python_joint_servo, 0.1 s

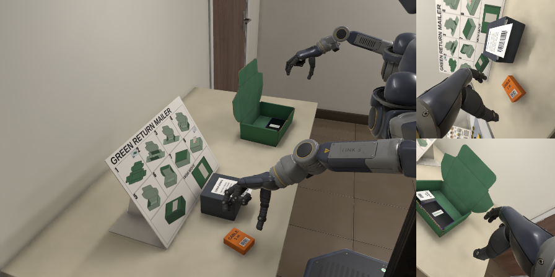R joints 94 85 -76 103 99 -57 -14, 465 -385 197, 19 8 -98, 92 33 21, 80, tips 15 -1 124, 24 94 125, 6 94 125, -10 40 66, -22 39 60. L joints 107 103 -111 124 35 -37 26, 377 468 109, 13 57 -81, -97 23 1, 89, tips 15 5 124, 24 -99 126, 7 -98 125, -10 -40 66, -22 -39 59. Torso joints 565. Base. Camera 142 1087 742, 41 -75 -51, -89 -46 -2
right.servo_j([1.649, 1.479, -1.330, 1.797, 1.731, -0.990, -0.253])
right.gripper.move(0.080)
right.move_thumb(0.015, -0.001, 0.124)
right.move_index(0.024, 0.094, 0.125)
right.move_middle(0.006, 0.094, 0.125)
right.move_ring(-0.010, 0.040, 0.066)
right.move_little(-0.022, 0.039, 0.060)
left.servo_j([1.860, 1.790, -1.935, 2.161, 0.613, -0.641, 0.448])
left.gripper.move(0.089)
left.move_thumb(0.015, 0.005, 0.124)
left.move_index(0.024, -0.099, 0.126)
left.move_middle(0.007, -0.098, 0.125)
left.move_ring(-0.010, -0.040, 0.066)
left.move_little(-0.022, -0.039, 0.059)
torso.move(0.565)
base.move(0.000, 0.000, 0.000)

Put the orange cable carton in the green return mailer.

right.servo_j([1.650, 1.478, -1.329, 1.797, 1.732, -0.990, -0.256])
right.move_index(0.024, 0.095, 0.125)
right.move_little(-0.021, 0.039, 0.060)
left.servo_j([1.861, 1.790, -1.934, 2.163, 0.612, -0.644, 0.449])
left.move_middle(0.007, -0.099, 0.125)
left.move_ring(-0.010, -0.041, 0.066)
left.move_little(-0.021, -0.039, 0.059)
